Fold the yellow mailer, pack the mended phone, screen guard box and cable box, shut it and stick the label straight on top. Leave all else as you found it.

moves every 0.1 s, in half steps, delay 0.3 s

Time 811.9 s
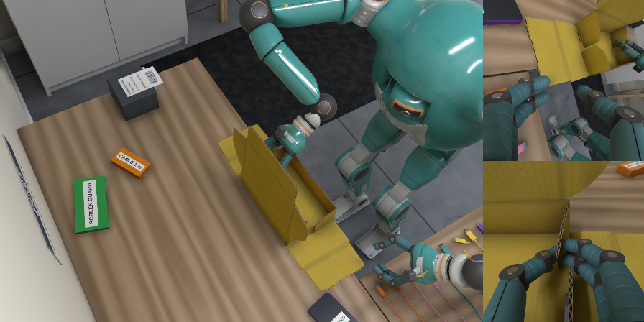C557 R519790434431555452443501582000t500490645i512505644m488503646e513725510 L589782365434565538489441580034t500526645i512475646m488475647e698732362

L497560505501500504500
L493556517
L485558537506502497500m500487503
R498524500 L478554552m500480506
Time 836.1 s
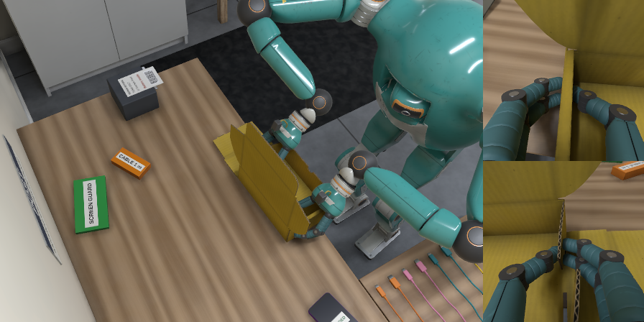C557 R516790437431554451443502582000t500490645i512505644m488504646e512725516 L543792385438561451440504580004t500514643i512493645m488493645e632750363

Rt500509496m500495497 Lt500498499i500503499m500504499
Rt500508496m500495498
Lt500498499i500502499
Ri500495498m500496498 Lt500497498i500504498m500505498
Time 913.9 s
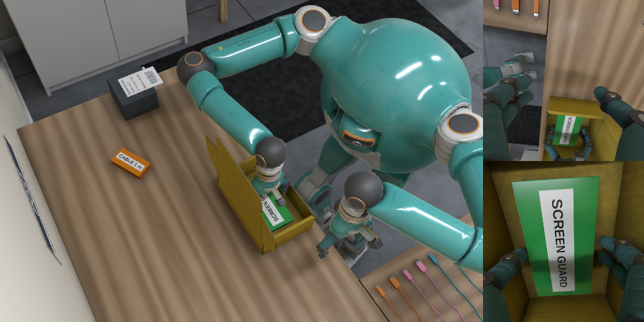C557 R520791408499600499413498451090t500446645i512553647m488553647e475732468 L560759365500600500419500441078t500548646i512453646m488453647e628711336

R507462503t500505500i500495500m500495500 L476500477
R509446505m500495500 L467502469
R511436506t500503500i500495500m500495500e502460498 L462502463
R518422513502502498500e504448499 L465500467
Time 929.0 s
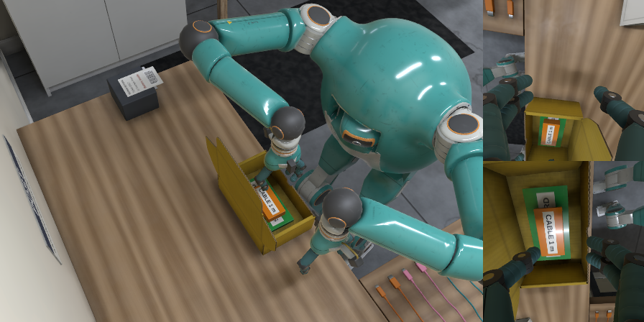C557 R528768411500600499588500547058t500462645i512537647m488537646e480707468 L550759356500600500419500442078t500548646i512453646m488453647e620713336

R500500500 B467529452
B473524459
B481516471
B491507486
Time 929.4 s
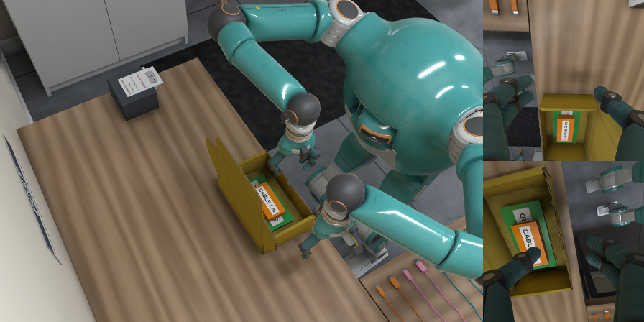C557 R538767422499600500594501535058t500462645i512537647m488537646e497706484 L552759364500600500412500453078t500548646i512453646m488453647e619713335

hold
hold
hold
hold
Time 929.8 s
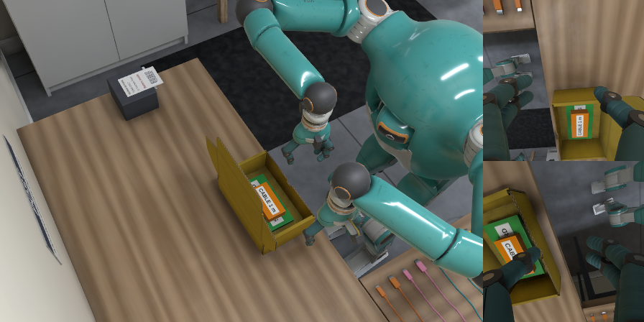C557 R546767428499600500596501527058t500462645i512537647m488537646e510706494 L555759370499600500408499461078t500548646i512453646m488453647e618713335

hold
hold
hold
R486494502497486505500t500497500i500504500m500503500 L494494499499514506500t500495500i500505500m500505500
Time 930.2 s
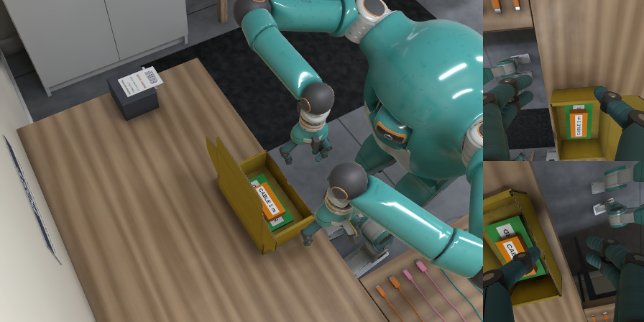C557 R545767428499600500596501527058t500462645i512537647m488537646e510706494 L554759370500600500408499461078t500548646i512453646m488453647e618713335

R472486504491468509500 L489488496498528514500
R457478507486454514500t500497500i500503500m500503500 L483484495497542521500i500505500m500505500
R447474508483442519500 L476480491496554527500t500497500i500503500m500504500
R441472509481436521500 L474476490496560529500t500497500i500503500
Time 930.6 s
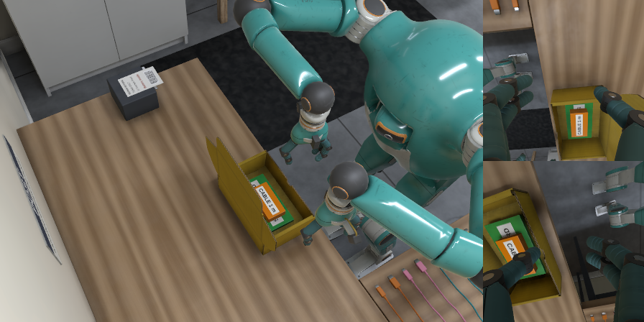C557 R544767428498600499595502531059t500461645i512538647m488538646e510706495 L553759369498600500406498465077t500548646i512454646m488453647e618713335

R441472509479434521500 L474476490496562529500t500490499i500508500m500508500
R439472509479434519500 L474476490497562531500t500497500i500503500m500503500
R439472509481434521500e503506585 L474478490495562531500t500501500i500499500m500499500
R439472509481432521500e509506582 L474478488495562531500m500497500e533506491
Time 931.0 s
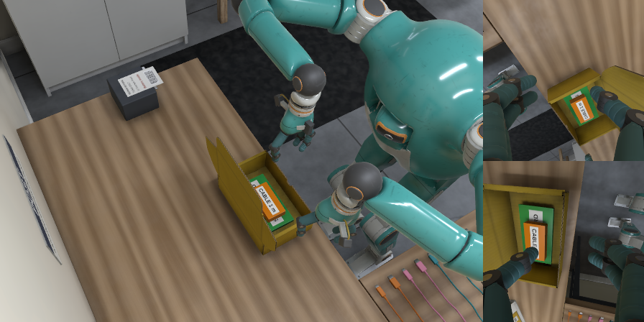C557 R532761430488598483573520565064t500459645i512540647m488540646e508706507 L548754368479598501402479502067t500543646i512459646m488459647e624714333

R439472509481432521500 L472476488497564531500e528502496
R437470510479434521500 L472476488497564531500e519508495
R437474510479434521500 L472480488497562531500
R434472508479432521500 L472476486495562531500
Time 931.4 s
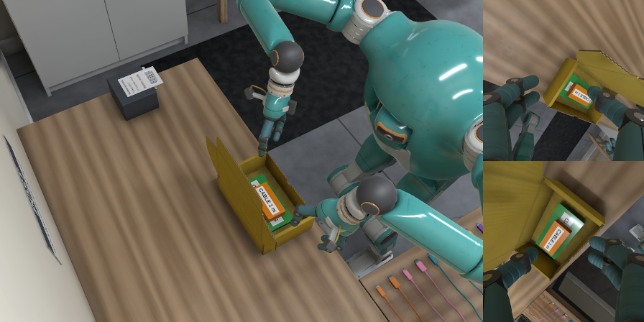C557 R519755431486592462529540587065t500459645i512540647m488540646e508708525 L542749366460591513421459546063t500540645i512461647m488461647e631716331

R434472508479432521500 L472478488495562531500
R434472508479432521500 L470480488496562529500
R436472508479432523500 L472480488496558529500
R438474505481434523500 L478484491495546523500
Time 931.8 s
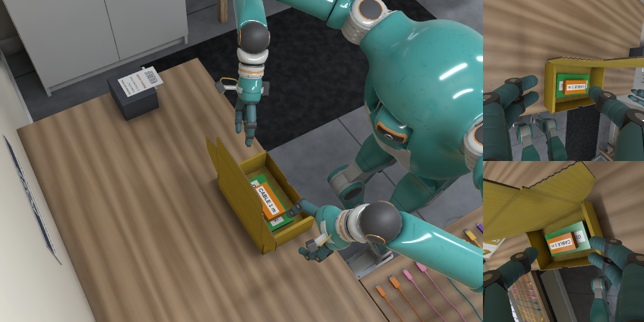C557 R507749433494584446484553584065t500459645i512540647m488540646e511712539 L536744364451582529456448573064t500541645i512460646m488460647e633719331

R440474505481438521500 L485490494497532517500
R454478505484450517500 L491494497500518510500
R468486503490464512500 L498498500
R484492500495480507500
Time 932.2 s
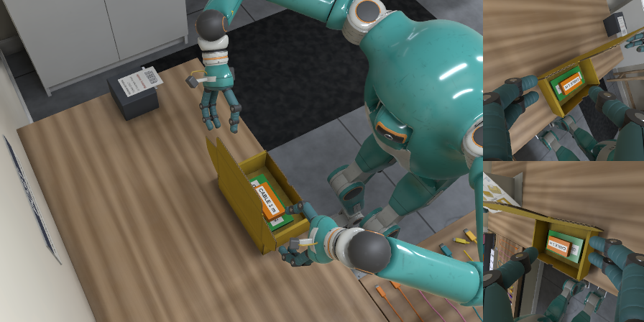C557 R491742435514574435435556551065t500459645i512540647m488540646e510718540 L530739361452572550507446584064t500541645i512460646m488460647e626724331

hold
R498500500498500502500
hold
hold
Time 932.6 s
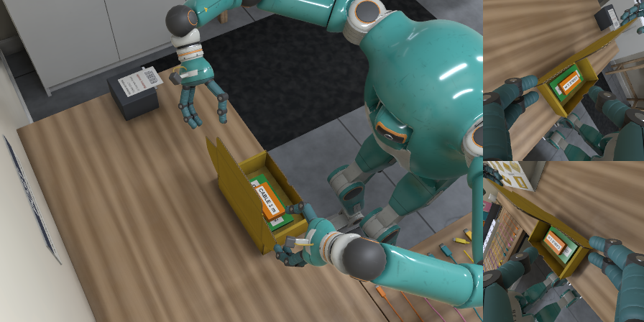C557 R484738436526571434420554526065t500459645i512540647m488540646e508721533 L529738361453570554516447583064t500541645i512460646m488460647e624726332

hold
hold
hold
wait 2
R505516483e497498490 L489516510
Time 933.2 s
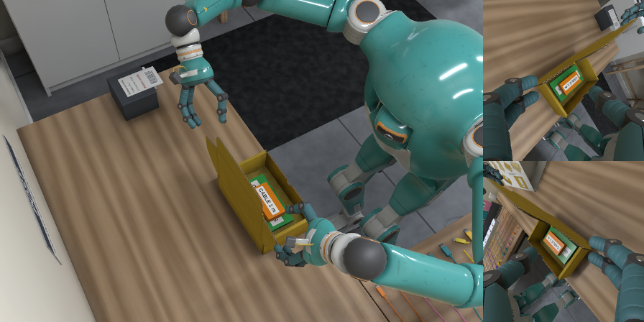C557 R484738436526570434419553524065t500459645i512540647m488540646e508721533 L529738361453570554516447583064t500541645i512460646m488460647e624725332

R511532468 L479534521
R516542457 L470546531
R517546455502502500500 L469546535
R519548455502504498500 L473548533501496496500
R516544461501506494500 L478542528505490493500
R511528480506516485500 L490526516512480486500
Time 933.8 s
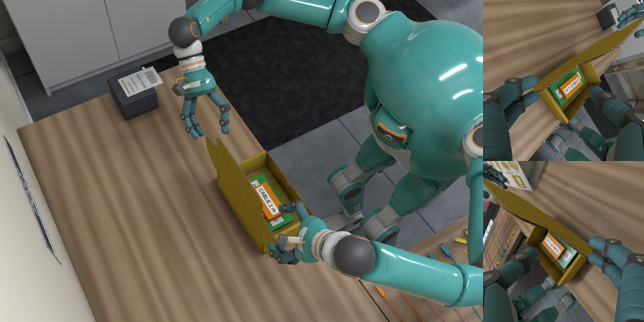C557 R486744430526570434419553524065t500459645i512540647m488540646e507723530 L525744365453570554516447583064t500541645i512460646m488460647e621729332

R506512499510526476500 L503512504517472479500
R505504507512532472500 L510504502521470479500e514488496
R509504509510532470500 L511504504523470478500
R511506508509532468500 L513504506523470478500
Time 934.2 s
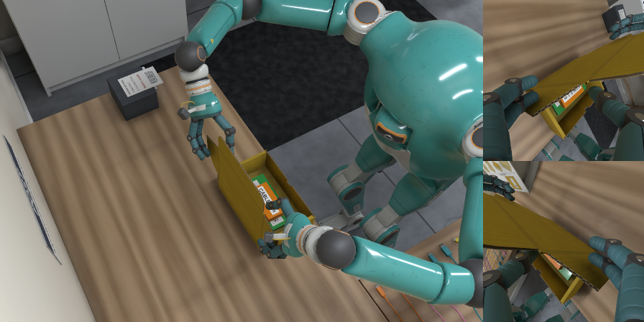C557 R489753422526571434424557531065t500459645i512540647m488540646e506727526 L520753371454571553506443582064t500541645i512460646m488460647e618732333

R513506508509532468500 L513508508525470478500
R515506508505530467500 L514506510527470480500
R515504508501530465500 L514504512530470483500
R517502505495528464500t500502500 L512502514533474489500
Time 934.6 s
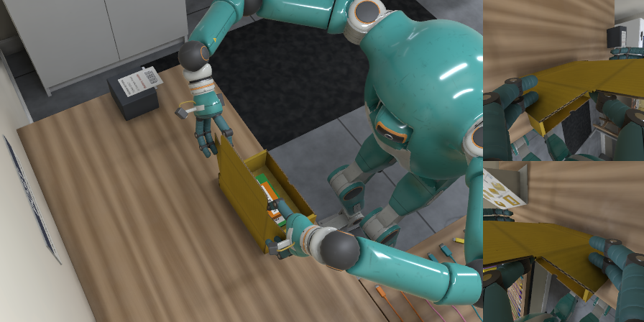C557 R491754423526570433448568551065t500458645i512540647m488540646e507725529 L522753372453570554478431569065t500542645i512460646m488460646e621730332

R516498502489524465500 L510498515538476496500
R514496498481522467500t500502500 L506496511539480504500t500499500
R512494496473518468500m500497501 L503494510540484510500
R508494499467512471500 L501492508541490516500
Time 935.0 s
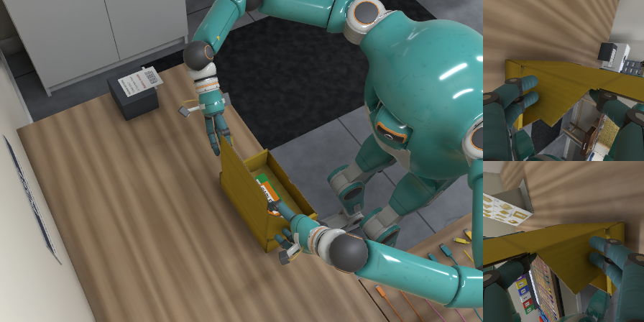C557 R494754425528563428478577559067t500458645i512540647m488542646e508726535 L525754374449563558457423546065t500542645i512460646m488460646e627732331

R504492499462506476500 L500490502540494522500
R500492502460500478500t500499500m500495500 L501492496536498527500m500504500
R495494505458498480500m500494500 L503494491535502527500m500505500
R493494507461496484500m500495499e514572500 L504494489533504527500
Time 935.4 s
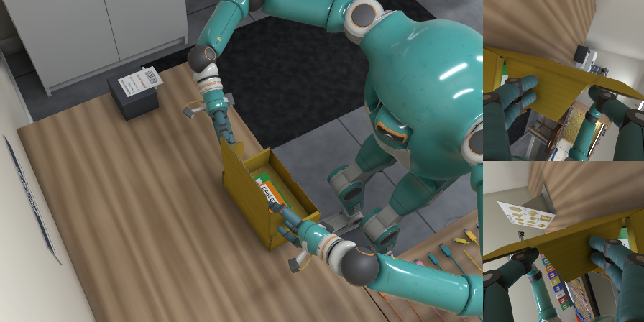C557 R497753424530542414505589545065t500459645i512540647m488544647e510734542 L526753377438541567458411516066t500541645i512460646m488456647e635739330

R495494507466496487500e513562494 L505494491528504524500m500505500
R497496505479498493500 L503496493517502516500m500505500
R500500500491498497500m500499500 L500498500
Ri500499500m500501500
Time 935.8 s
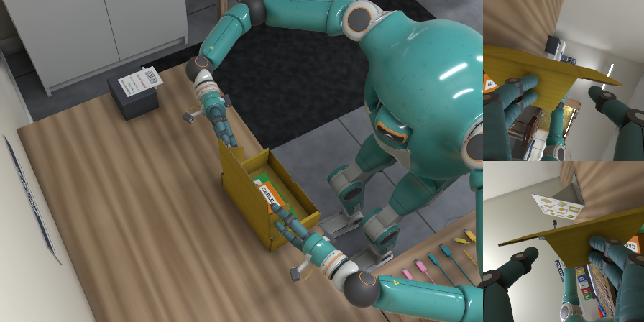C557 R496751426535510407518597517065t500459645i512541647m488540647e513749544 L527750375434510574476403492065t500541645i512460646m488458646e639756333

hold
R501500496500498498500m500502500 L498500502502500500500
R495496491500492488500i500498500 L498496502513500492500m500501500
R487492484502486475500 L498492502524498484500
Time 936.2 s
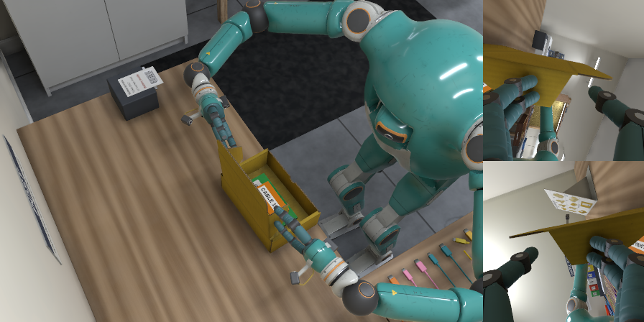C557 R495750426536500407521597508064t500459645i512541646m488538646e515754544 L527750374434500575483403485064t500541645i512459646m488461646e639761335

R487494482511486466500 L492496503528500473500m500499500
R491500483521492462500 L488502502525502466500i500502501m500498500
R496502484532498469500 L484502504514502459500
R498502486540498482500i500498501 L485500508500502458500
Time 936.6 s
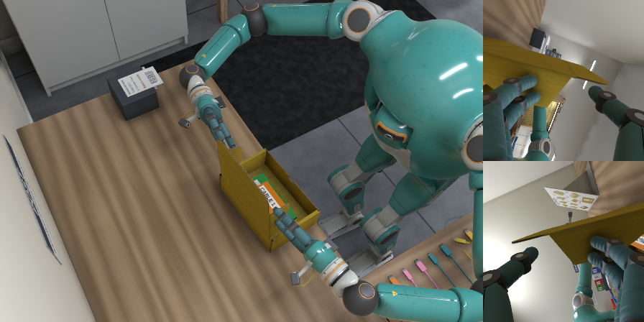C557 R493749425540497409530595510065t500459645i512542646m488540646e513755539 L527749374433498574477406476064t500541645i512458646m488462646e639761335

R506502485541498502500 L488498516480502465500m500499500
R516502485540496520500i500500501 L493500519467502473500
R527502494529496532500t500503500i500501500m500501500 L506502525462502488500
R531502507516500538500t500501500i500502500 L520504527460500504500
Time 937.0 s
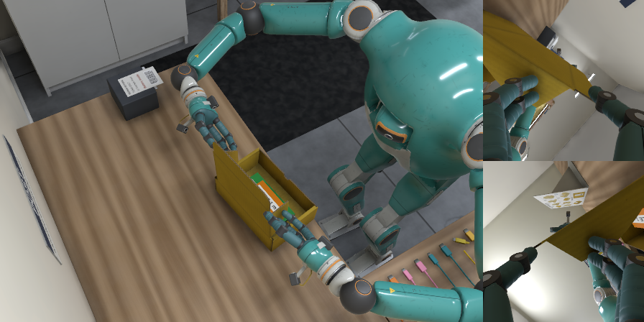C557 R491749423543504410548583527065t500457645i512539646m488540646e510747535 L525749374433506574455417466064t500541645i512460646m488460646e637752332

R540508520498500541500 L533506531463500520500i500499500e540464494
R545510528484498543500 L541510532468500531500e554478496
R545516529478498540500i500501500 L543518530471500537500t500501500
R543522528476500538500 L543522528474502538500
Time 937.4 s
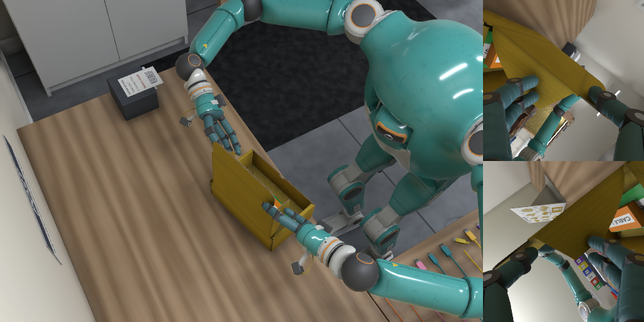C557 R496750422540534415532582548064t500459645i512539647m488540646e509735537 L526750378436535569444418489064t500541645i512460647m488460646e636737330

R540526526474500538500 L540526526474502538500t500499500
R538530524474498538500i500499500e530526550 L536532525474500538500
R534534523474498538500 L534536523474500538500t500497500i500502500m500502501
R532536521476498538500 L532538521476500538500t500493499i500505499m500505500
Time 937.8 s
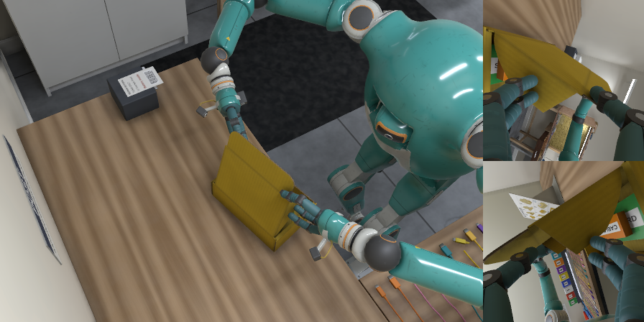C557 R506754428529532410504594535065t500459645i512541647m488540646e514736550 L535754385428532561467406510067t500544646i512460647m488459646e648735329

R529538518477498534500i500498500 L527538518477500534500t500489499i500508499m500508500
R522532513480500529500i500497500 L520534513480500527500i500506499m500506499
R511520506489500518500 L509522507488500516500t500493500i500501500m500503500
Ri500499500 L502510502497500507500t500495500i500503500m500505500
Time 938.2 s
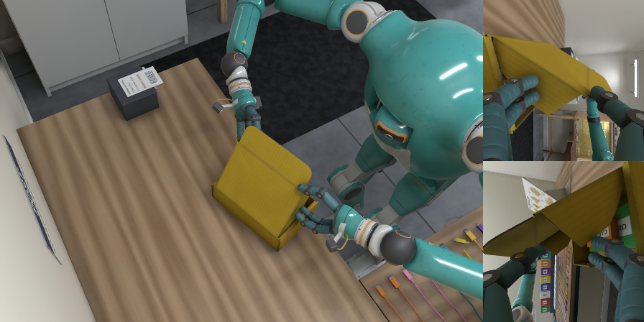C557 R512760432522523405479596519066t500459645i512542647m488540646e521744560 L541760389421524556491404527067t500544646i512460647m488460647e658741331

Lt500496500i500502500m500503500
Lt500497500i500501500
Rt500496500i500504500m500504500 L499500496t500498500m500501500
Rt500492500i500508500m500508500 L509486482i500499500
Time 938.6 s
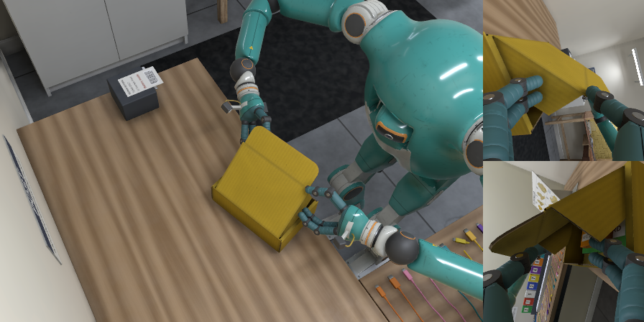C557 R516765434519516403462592508065t500459645i512540647m488540646e525752563 L545765392418516554507408538055t500538645i512466646m488465646e662749333

Rt500493500 L516472473499502496500
L508462487494504485500t500505500i500492501m500493501
L495454505488506472500e466388479
L488452512484508464500i500494500m500494500e451406485
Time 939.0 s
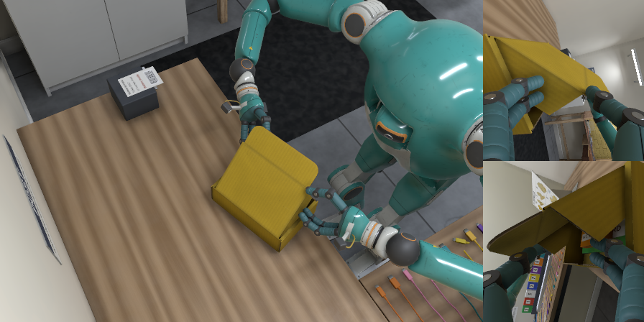C557 R516765434519516403462592508071t500455645i512543647m488544646e525752563 L546764390418516554507408538053t500537646i512467646m488467646e664750333

L484456517484508460500t500502500e436452490
L480456517483508458500e412492491
L477454520481508454500e384514494
L475448524478508451500e353510504
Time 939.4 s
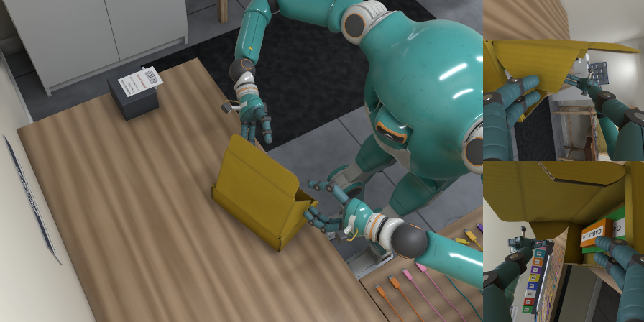C557 R516765434519516403462592508079t500451645i512548647m488548646e525752563 L546755390425535556492411545063t500541646i512461647m488461647e659732330

L474446528478508447500e335480521
L473444533477510445500e340450537
L473448536476512449500
L473462549479510457500
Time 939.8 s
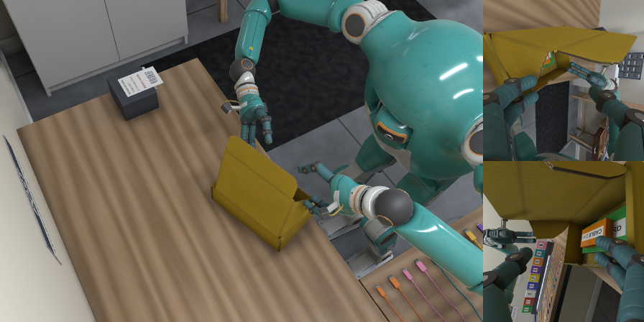C557 R516765434519517403462592508079t500451645i512548647m488548646e525752563 L542745394445565552467426558066t500542646i512458646m488459647e635732330

L473480561485506470500
L471502571492502485500
L473520575
L482528569
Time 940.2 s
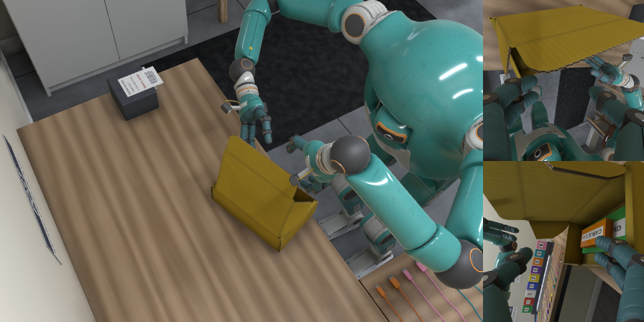C557 R516765434519517403462592508079t500451645i512548647m488548646e525752563 L537735402478588543448452571065t500542646i512459646m488460647e603720341

R497496505 L493530558
R489482518 L503530546
R470472529502498500500 L511532533
R441470523515492504500 L518532524e496528501
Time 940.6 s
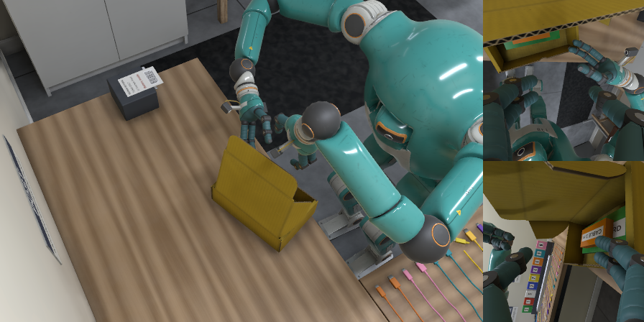C557 R516765434519517403462592508079t500451645i512548647m488548646e525752563 L532737415485591540445459573065t500542646i512459646m488460647e590718350

R418476509527486506500 L519532515
R413488487535484507500 L518530511
R417500470540482508500 L518526509
R418506464540480510500 L516526510
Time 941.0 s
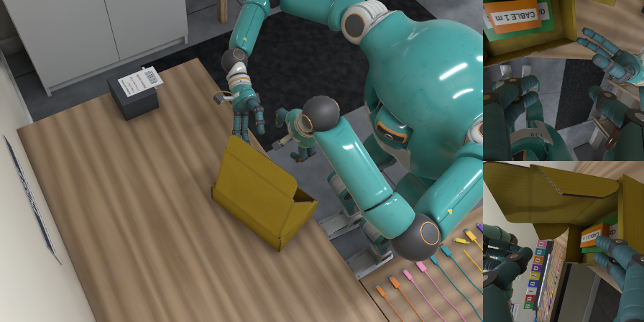C557 R509761439522521405461591511079t500451645i512548647m488548646e525747564 L533745425484590540445458573065t500542646i512459646m488460647e587722352

R418508464540480510500 L513526508
R418506464540482510500 L511528506
R435508459536482509500 L511526506
R460514451528478508500 L511526508
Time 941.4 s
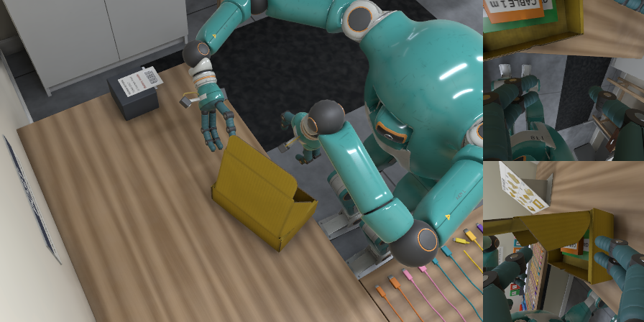C557 R491760435532548418453583530080t500451645i512548647m488548646e512740545 L537751428484590540445458573065t500542646i512459646m488460647e588726351

R477518445521476507500 L511526506
R495522438517474505500 L509528507
R525532425509470505500 L509532507502500500500
R552538417502468502500 L509538507
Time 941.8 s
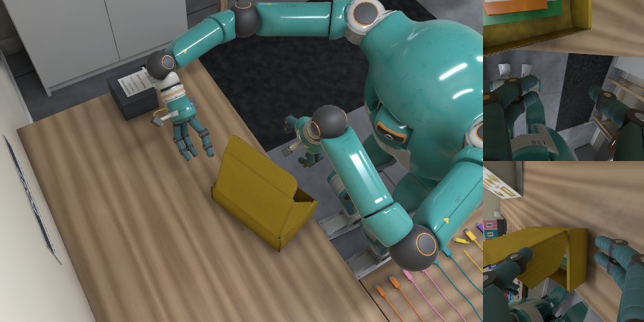C557 R478763428539567436445572542080t500451645i512548647m488548646e505735515 L539757429484590540445458573065t500542646i512459646m488460647e589730350

R573536420498464500500 L511542504
R588528426496462499500 L511542506
R591526435496464499500 L511540506500500502500
R587522444494468499500 L511538508498500502500
